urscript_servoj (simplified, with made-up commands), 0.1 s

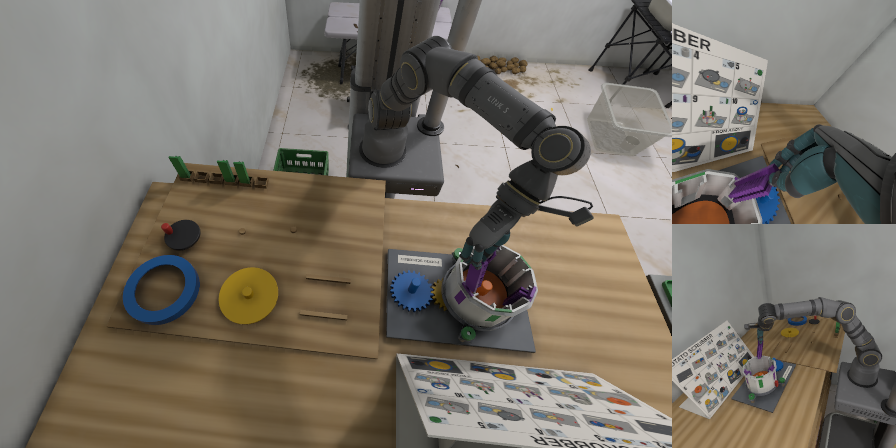R joints -12 26 25 64 -48 85 98, 551 147 1080, 15 10 -98, 51 -86 -1, 0, tips 12 32 104, 20 44 105, 5 44 106. Torso joints 480. Base. Camera 830 -87 1621, -53 -4 -85, -8 100 0
servoj([-0.2042, 0.4623, 0.4360, 1.1126, -0.8322, 1.4844, 1.7049])
rq_move(255)
set_thumb([0.012, 0.032, 0.104])
set_index([0.020, 0.044, 0.105])
set_middle([0.005, 0.044, 0.106])
set_torso([0.480])
set_base([0.000, 0.000, 0.0000])

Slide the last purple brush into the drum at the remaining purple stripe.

servoj([-0.2268, 0.5166, 0.4293, 1.0415, -0.8441, 1.5357, 1.6802])
set_thumb([0.013, 0.048, 0.097])
set_index([0.018, 0.036, 0.102])
set_middle([0.005, 0.036, 0.101])
